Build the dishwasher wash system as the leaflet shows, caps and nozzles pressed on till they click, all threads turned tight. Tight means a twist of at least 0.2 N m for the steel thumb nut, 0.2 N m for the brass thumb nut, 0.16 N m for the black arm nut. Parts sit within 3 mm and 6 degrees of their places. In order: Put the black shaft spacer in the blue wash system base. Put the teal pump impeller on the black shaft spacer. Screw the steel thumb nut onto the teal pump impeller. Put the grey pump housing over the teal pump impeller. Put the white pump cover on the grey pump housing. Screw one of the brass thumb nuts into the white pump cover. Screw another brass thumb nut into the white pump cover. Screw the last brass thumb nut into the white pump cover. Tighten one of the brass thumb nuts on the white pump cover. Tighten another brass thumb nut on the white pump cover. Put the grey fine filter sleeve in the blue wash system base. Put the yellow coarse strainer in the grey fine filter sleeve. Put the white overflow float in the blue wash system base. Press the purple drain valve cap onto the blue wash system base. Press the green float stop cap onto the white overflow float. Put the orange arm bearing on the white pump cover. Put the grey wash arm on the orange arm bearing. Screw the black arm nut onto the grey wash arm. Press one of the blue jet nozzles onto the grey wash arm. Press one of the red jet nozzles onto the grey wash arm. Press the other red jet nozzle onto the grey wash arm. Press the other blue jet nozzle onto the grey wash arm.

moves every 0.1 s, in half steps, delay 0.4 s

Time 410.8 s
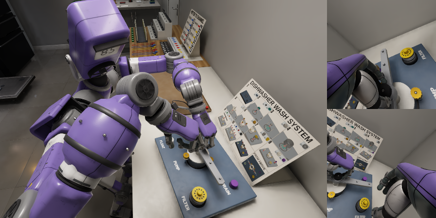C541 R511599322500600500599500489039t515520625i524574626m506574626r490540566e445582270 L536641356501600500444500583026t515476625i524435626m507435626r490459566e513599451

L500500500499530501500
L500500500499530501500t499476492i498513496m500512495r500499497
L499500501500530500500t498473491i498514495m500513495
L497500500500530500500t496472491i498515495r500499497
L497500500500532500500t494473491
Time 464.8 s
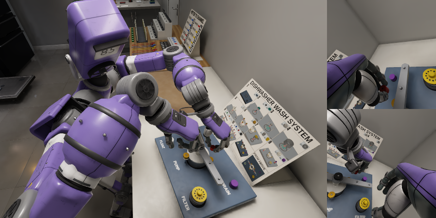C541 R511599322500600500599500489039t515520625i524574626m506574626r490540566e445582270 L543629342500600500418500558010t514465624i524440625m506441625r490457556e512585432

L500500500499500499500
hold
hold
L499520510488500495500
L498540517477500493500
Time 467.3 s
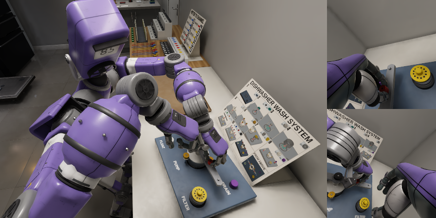C541 R511599322500600500599500489039t515520625i524574626m506574626r490540566e445582270 L542642336500600500427500568010t514465624i523440626m506441625r490457556e512592428

L500512500506500500500
L500514500i497517493r500500499
L500518500
L500520500501500501500t505471487m498513494
L500520500
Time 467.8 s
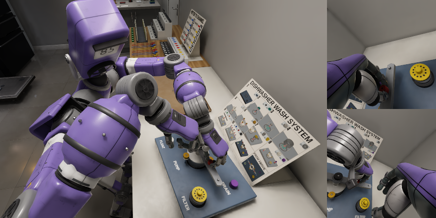C541 R511599323500600500599500489039t515520625i524574626m506574626r490540566e445582270 L542642336500600504427497568008t513464624i524441625m507442625r490457557e512592425

L500520500
L501520501
hold
L501518501t507471487i497514494m500513493
hold
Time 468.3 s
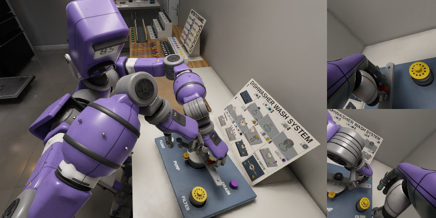C541 R511599323500600500599500489039t515520625i524574626m506574626r490540566e445582270 L542644336500600505427496568006t512464624i524441625m505443625r490457556e512593425

hold
L503514500t506476490i497512496m501510495
L501510501t506480493i498510497m501508497
L501504501499500499500t505483494i498509497m501507497
L501498501494500497500t505485495i498508498m501506497
L503494503493498499500t504486495i498507498
L503492503492498500500t503490497i498506498m500504498r500499500
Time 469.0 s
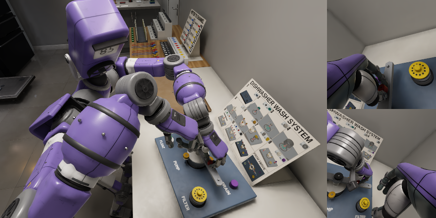C541 R511599323500600500599500489039t515520625i524574626m506574626r490540566e445582270 L542644336500600505427496568006t512463623i524441625m505443624r490457556e512593425

Lt503492498i499506498m500504498
Lt502493498i499505498
L500500500
Lm500503499r500501500
Lt502494499i499503499
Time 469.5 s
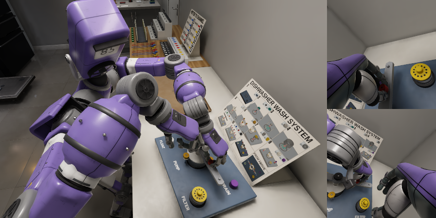C541 R511599322500600500599500489039t515520625i524574626m506574626r490540566e445582270 L542642336500600500426500567008t513464624i524440626m506442625r490457556e512593428

Lt501498500i500501500m500501500r499500500
Lt500501500i500499500m500500499r500499500
Lt500501500i500499500m500499500
Lt500502500i500498500m500498500
Lt500502500i500498500m500497500
Lt500506500i500495500m500493500r500501501
Lt501508500i499494500m500492500r500502505
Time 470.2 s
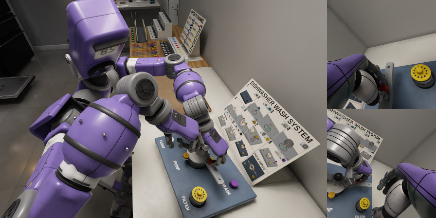C541 R511599322500600500599500489039t515520625i524574626m506574626r490540566e445582270 L542642336500600500426500567011t513466624i525439626m506441625r490456556e512593428

Lt502506500r500503506
Li499498500r500502507
Lr500501505
Lr500500504
Lr500500502
L500498500
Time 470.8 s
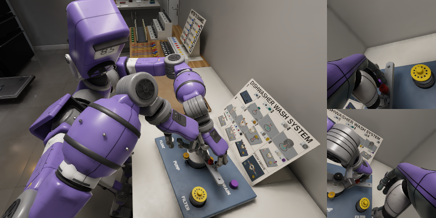C541 R511599322500600500599500489039t515520625i524574626m506574626r490540566e445582270 L542642336500600500426500567028t514474624i524431626m506432625r490459561e512593428

L500494500
L500482500
L500468500
L500452500
L500446500e496466496
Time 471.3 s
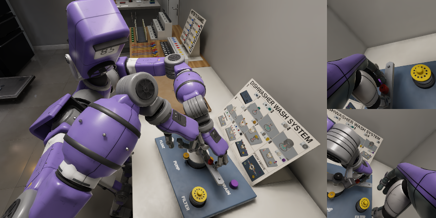C541 R511599322500600500599500489039t515520625i524574626m506574626r490540566e445582270 L542642336500600500426500567028t514474624i524431626m506431625r490460566e512593428

L500466500
L500488500
hold
hold
hold
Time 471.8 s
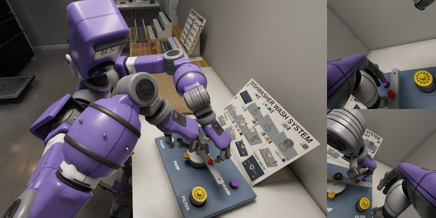C541 R511599322500600500599500489039t515520625i524574626m506574626r490540566e445583270 L542631336500600500426500567028t515474624i524431626m506431625r490460566e511587428

hold
L499510499t500495500i500506500m500505500
L500520497
L500526497i500506500m500505500
L501526499t500496500i500504500m500505500
L500516500t501498499i500503499m500502499
Lt501489497i499507498m500505498r500500498
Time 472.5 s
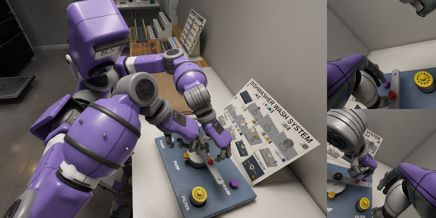C541 R511599322500600500599500489039t515520625i524574626m506574626r490540566e445583270 L542632336500600500426500567023t515472624i524434626m506434625r490460566e512588427

L500500500t500499500i500501500m500501500r500500501
Lt501492498i499504499m500504499r500500499
Lt502486495i499507497m500508497r500500497
Lt500503502i500497501m500499501r500500501
L499502501t499507503i501495502r500500502
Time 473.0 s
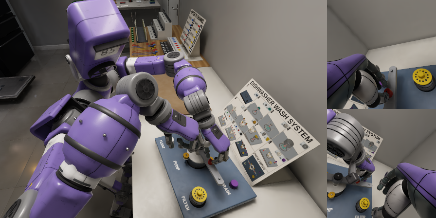C541 R511599322500600500599500489039t515520625i524574626m506574626r490540566e445583270 L542637336500600500426500567010t515466623i524441625m506439624r490460565e512590427

L499506501t499506502i500498501m500497502r500500501
L499508501t499501501r500500501
Lt500493498i500503499m500503499r500500499
L500502500t501486495i499506498m500506497r500500497
L500502500t500502501i501500501m500500501r500500501
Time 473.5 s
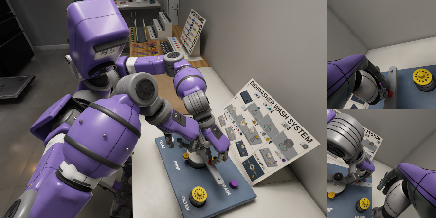C541 R511599322500600500599500489039t515520625i524574626m506574626r490540566e445583270 L542637336500600500426500567008t515464624i523441625m506441625r490460566e512590428

L500506500r500500502
L500508500r500500502
L500512500i500499500
L500514500t500501500
L500516500m501500500
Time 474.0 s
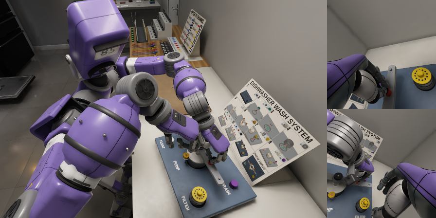C541 R511599322500600500599500489039t515520625i524574626m506574626r490540566e445583270 L542638336500600500426500567000t515456622i523445624m506445624r490460564e512591428

L500520500m501499500
L499522499
L497524500
L497526500t500498499m500497503
L499526501m500496504
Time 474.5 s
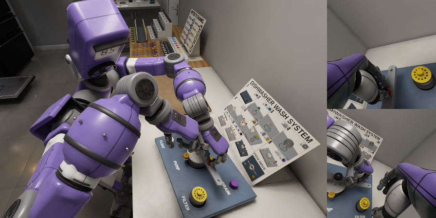C541 R511599323500600500599500489039t515520625i524574626m506574626r490540566e445583270 L542640336501600500426501567006t515464625i524443625m506444624r490460566e512592428

L499526501m500495505
Lt500497499i500501500m500494504
Lt501492498i499503499m500497502r500500499
Lt501491498r500500497
Lm500498502
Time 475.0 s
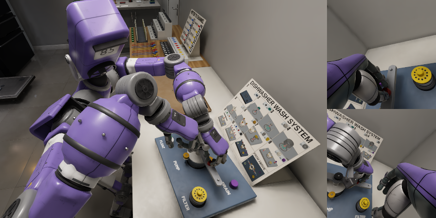C541 R510599323500600500599500489039t515520625i524574626m506574626r490540566e445583270 L542641336502600499426502567007t515466624i524443625m506445622r490460566e512593428

L499518501t500496499i500501500m500499502r500500499
L500508503t500501500i501500500m500501500r500500502
L501496501t500502500i500499500m500500501
L501486501t500503500i500498500m500499500
L499476501t500503500i500498500m500497500e497480500
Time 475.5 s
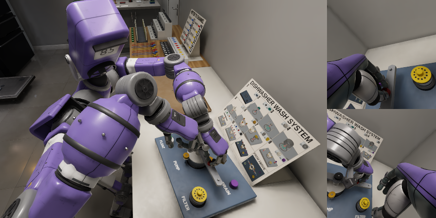C541 R510599323500600500599500489039t515520625i524574626m506574626r490540566e445583270 L542641336501600499426502567006t515465624i523443625m506444621r490460564e512593428

L499468501t500503500i500497500m500496500
L500466500t500508500i500491500m500490502
L501464499i500491500m500491503
L500470497
Lm500497501
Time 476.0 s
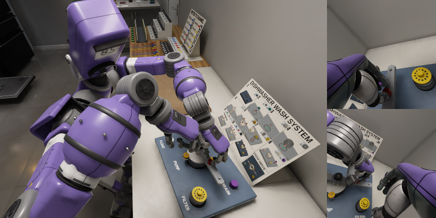C541 R511599323500600500599500489039t515520625i524574626m506574626r490540566e445582270 L542636336500600500426500567012t514468624i524440625m506442622r490460566e512589428

Lt501500500m500498501
hold
hold
L503504524500492500500
L507508549500484500500
